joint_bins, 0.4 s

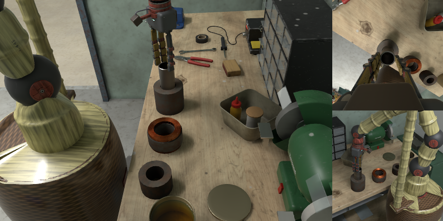R joints -42 -11 30 115 0 46 5, 329 270 190, 0 0 -100, 61 -79 0, 47. Torso joints 254. Camera 446 -580 693, -12 76 -64, 99 9 -8

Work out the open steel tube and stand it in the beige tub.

141 130 115 113 127 155 126 74 128
